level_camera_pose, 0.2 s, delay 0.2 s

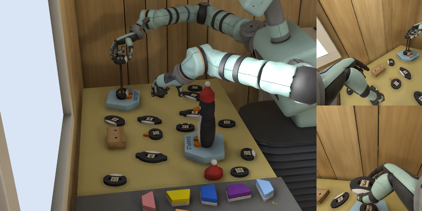R -158 616 1632, -7 67 -74, -100 0 9, 32, tips 13 9 104, 13 71 105, 5 38 52. L 11 583 1228, 3 86 50, 100 0 -5, 47, tips 13 1 105, 13 -80 106, 5 -37 62. Base. Camera 805, -1 45 89, 100 2 0
R461654658493567426400500509032t500500500i500500500m500500500 L503646557503586550600500495047t500500500i500500500m500500500 B500500500

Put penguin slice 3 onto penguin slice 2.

R460671659492568427401500511017t500511499i501489499 Lt500499500i500501500
